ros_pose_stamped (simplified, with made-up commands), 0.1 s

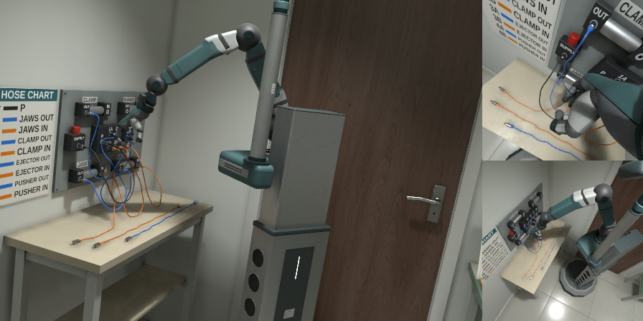R 280 476 294, -37 0 -93, 78 54 -31, 12, tips 18 28 106, 17 66 108, 6 43 74. Base. Camera -1303 1143 602, 80 -58 -18, -56 -81 15
pose: {position: {x: 0.2799, y: 0.4759, z: 0.2937}, orientation: {x: -0.473, y: -0.860, z: 0.090, w: 0.167}}
gripper: {position: 0.0116}
thumb: {thumb_x: 0.0178, thumb_y: 0.0280, thumb_z: 0.1062}
index: {index_x: 0.0175, index_y: 0.0656, index_z: 0.1076}
middle: {middle_x: 0.0065, middle_y: 0.0435, middle_z: 0.0742}
base: {forward: 0.0000, left: 0.0000, turn_left: 0.000}

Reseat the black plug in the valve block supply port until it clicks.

pose: {position: {x: 0.2837, y: 0.4668, z: 0.2943}, orientation: {x: -0.412, y: -0.896, z: 0.100, w: 0.129}}
gripper: {position: 0.0121}
thumb: {thumb_x: 0.0177, thumb_y: 0.0279, thumb_z: 0.1061}
index: {index_x: 0.0175, index_y: 0.0654, index_z: 0.1076}
middle: {middle_x: 0.0057, middle_y: 0.0432, middle_z: 0.0747}
